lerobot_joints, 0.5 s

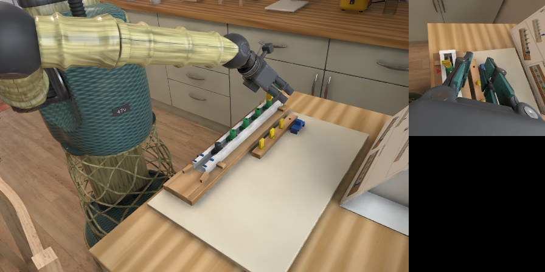R joints 121 7 74 109 96 28 29, 561 373 143, 13 69 -71, 98 -19 0, 28. Torso joints 448. Base. Camera 1089 -270 587, -67 45 -59, 60 79 -8
{"j1.pos": 120.7, "j2.pos": 6.5, "j3.pos": 73.8, "j4.pos": 108.7, "j5.pos": 95.7, "j6.pos": 27.9, "j7.pos": 28.6, "grip.pos": 25, "t1.pos": 448.2, "forward.pos": 0.0, "left.pos": 0.0, "turn_left.pos": 0.0}

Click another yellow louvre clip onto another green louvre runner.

{"j1.pos": 104.2, "j2.pos": 10.0, "j3.pos": 84.9, "j4.pos": 101.1, "j5.pos": 114.2, "j6.pos": 41.2, "j7.pos": -15.2, "grip.pos": 25, "t1.pos": 448.2, "forward.pos": 0.0, "left.pos": 0.0, "turn_left.pos": 0.0}
